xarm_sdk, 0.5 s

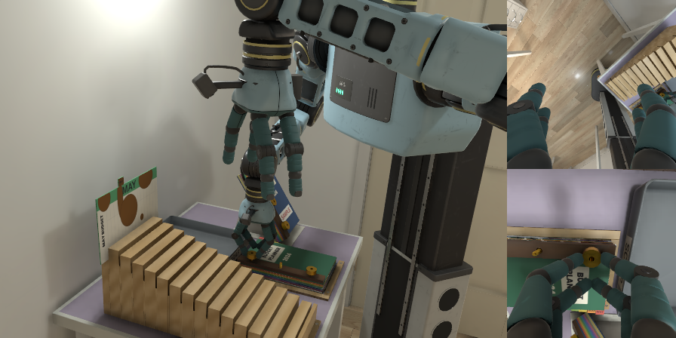R 207 -220 65, 0 0 -100, 74 -67 0, 18, tips 18 -17 131, 19 18 131, -19 7 127, -19 -7 127. L 415 218 443, 0 0 -100, 0 -100 0, 112, tips 19 66 131, 19 -66 131, -19 -66 131, -19 66 131. Base. Camera 681 778 663, -39 -86 -33, -92 40 6
right.set_servo_cartesian([207.0, -219.9, 65.0, -179.8, -0.1, 48.1])
right.set_gripper_position(140)
right.move_thumb(18.1, -16.8, 130.7)
right.move_index(18.6, 17.8, 130.8)
right.move_middle(-18.6, 6.8, 127.3)
right.move_ring(-18.6, -6.8, 127.3)
left.set_servo_cartesian([415.3, 217.7, 443.3, -179.9, 0.2, 0.0])
left.set_gripper_position(850)
left.move_thumb(18.6, 66.1, 131.0)
left.move_index(18.6, -66.1, 131.0)
left.move_middle(-18.6, -66.1, 131.0)
left.move_ring(-18.6, 66.1, 131.0)
base.move(0.0, 0.0, 0.0)

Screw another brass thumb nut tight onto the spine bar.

right.set_servo_cartesian([202.1, -199.2, 64.7, -180.0, -0.1, -22.9])
right.set_gripper_position(26)
right.move_thumb(18.2, -8.7, 127.9)
right.move_index(20.6, 3.8, 125.8)
right.move_middle(-18.6, 4.4, 126.4)
right.move_ring(-18.6, -4.4, 126.3)
left.set_servo_cartesian([415.1, 218.3, 443.3, -179.9, 0.1, 0.0])
base.move(0.2, -0.1, 0.0)
